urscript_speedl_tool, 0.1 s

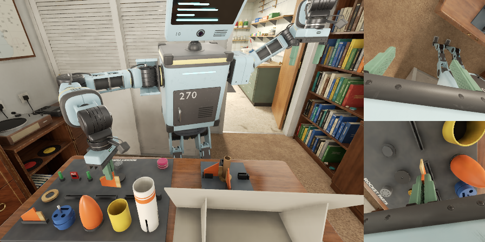R -250 409 417, 0 100 -1, -13 -1 -99, 3. L 510 100 732, 0 100 0, -97 0 -23, 110. Base. Camera 521, -1 45 89, 100 2 0

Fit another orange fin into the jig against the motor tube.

speedl(in_tool([0.229, -0.118, -0.078, 0.07, -0.01, 0.68]), a=5) # right
rq_move(254) # right
speedl(in_tool([0.000, 0.000, 0.000, 0.00, 0.00, 0.00]), a=5) # left
rq_move(0) # left
set_base([0.000, 0.000, 0.00])
